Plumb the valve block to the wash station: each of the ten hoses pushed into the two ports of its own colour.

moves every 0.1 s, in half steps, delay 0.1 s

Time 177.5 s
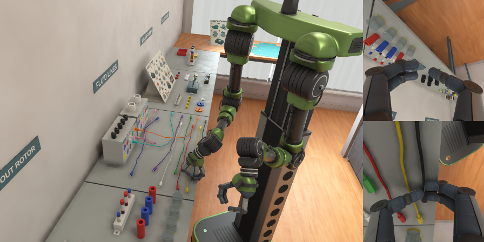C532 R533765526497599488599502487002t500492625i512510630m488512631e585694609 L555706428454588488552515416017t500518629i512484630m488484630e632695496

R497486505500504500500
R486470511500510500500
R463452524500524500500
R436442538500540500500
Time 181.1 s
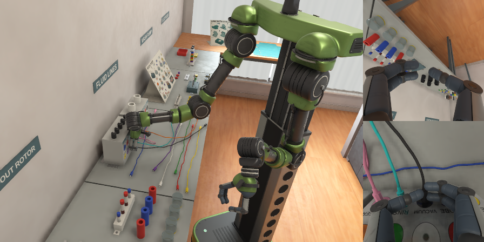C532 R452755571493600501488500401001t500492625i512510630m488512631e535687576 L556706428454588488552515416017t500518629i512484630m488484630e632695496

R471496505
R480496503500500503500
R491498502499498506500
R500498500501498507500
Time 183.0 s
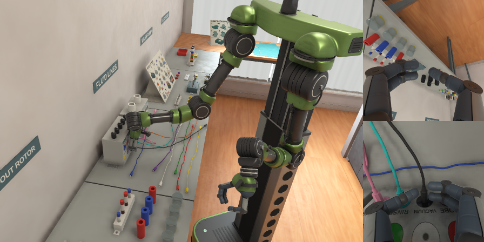C532 R452755571492600501488500401017t500482630i512517630m488516631e537687576 L555706429454588488552515416017t500518629i512484630m488484630e632695496

R503496500t500501500
R507482499501498502500i500499500
R514468499501494502500
R531462494501484502500
R548464487500470500500
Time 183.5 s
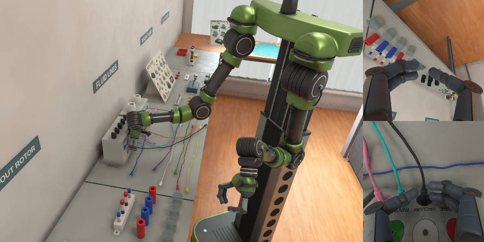C532 R452753571492600501489500401017t500482630i512517630m488517630e538688577 L555706429454588488552515416017t500518629i512484630m488484630e632695496

R570472472500452500500
R589482457501436502500
R600492443500424503500
R609498434500420503500
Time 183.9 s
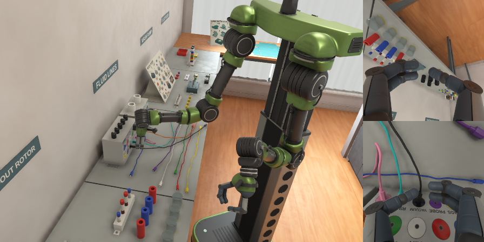C532 R461748567491600499511500401017t500482630i512516631m488517630e550692578 L555706429454588488552515416017t500518629i512484630m488484630e632695496

R612502429500418503500
R613504430500416503500
R613506430500416503500
R613508433498416501500
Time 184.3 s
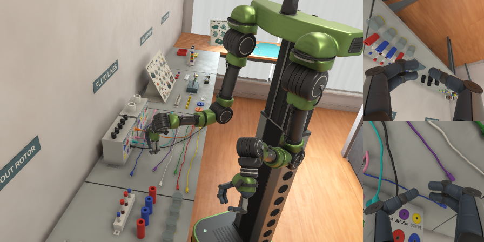C532 R478748556491600496552501415017t500482630i512516631m488517630e569696584 L555706428454588488552515416017t500518629i512484630m488484630e632695496

R613512433498418501500
R613514436497418502500
R608518440497422502500
R599520444496428501500
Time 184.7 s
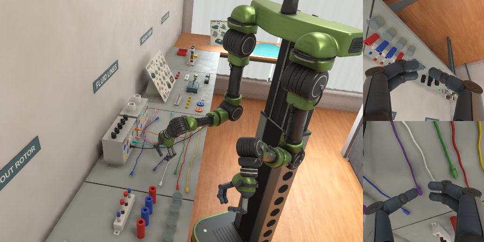C532 R496750545493599492584502446017t500482630i512516631m488517630e583696593 L555706428454588488552515416017t500518629i512484630m488484630e632695496

R580520456497442500500
R561516467497458500500
R538512480497474500500
hold
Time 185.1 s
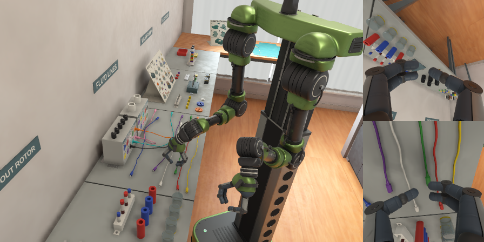C532 R509753537496599489597502478017t500482630i512516631m488517630e589695601 L555706429454588488552515416017t500518629i512484630m488484630e632695496

hold
hold
hold
hold
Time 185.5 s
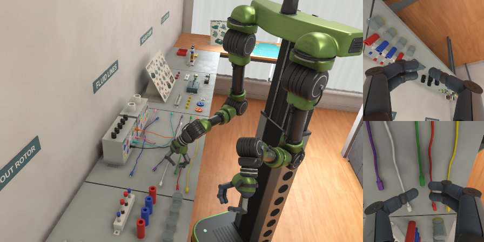C532 R512754536496599488599502484017t500482630i512516631m488517630e590694603 L555706428454588488552515416017t500518629i512484630m488484630e632695496

R499510506
R496522508
R494540512
R494552512
R496554511
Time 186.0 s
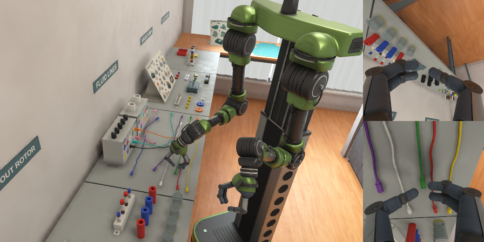C532 R511757537496599488599502484017t500482630i512516631m488517630e590694602 L555706428454588488552515416017t500518629i512484630m488484630e632695496

R498548507
R501532504
hold
hold
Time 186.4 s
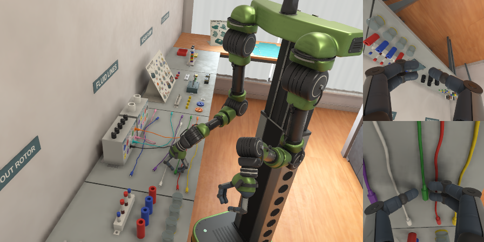C532 R510764538497599488599501483017t500482630i512516631m488517630e590695602 L555706428454588488552515416017t500518629i512484630m488484630e632695496

Rt500504500i500496500m500496500
Rt500505500i500495500m500495500
Rt500505500
Rt500505500i500496500m500495500
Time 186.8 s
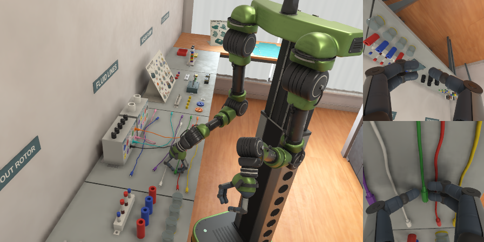C532 R511765538496599488599502483012t500485630i512515630m488514631e590695602 L555706428454588488552515416017t500518629i512484630m488484630e632695496

Rt500501500i500496501m500499500
Rt500499500i500496501m500501500
Rt500505497i500498499m500496498
Rt500514491i500491495m500488494
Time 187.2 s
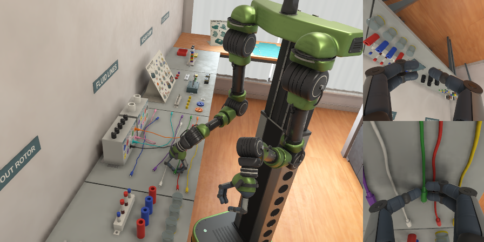C532 R511765538496599488599502483008t500487630i512511631m488513631e590695602 L555706428454588488552515416017t500518629i512484630m488484630e632695496

Rt500522483i500485490m500482489
Rt500522481i500483489m500481488
Rt500519485m500481487
hold
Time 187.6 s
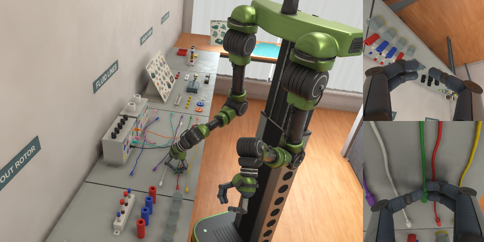C532 R511765538496599488599502483002t500492626i512511630m488512631e590695602 L555706428454588488552515416017t500518629i512484630m488484630e632695496

hold
hold
R497486505500504500500
R492466509500508500500
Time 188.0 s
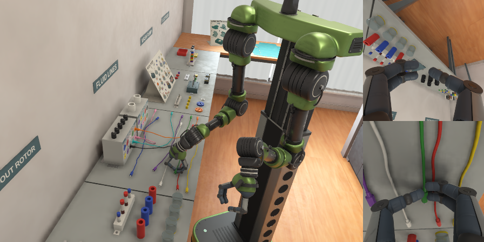C532 R511765538496599488599501483002t500492626i512511629m488512631e590695602 L555706428454588488552515416017t500518629i512484630m488484630e632695496

R476438521500520497500
R462416536500534497500
R441406552499552496500
R427406566498566494500
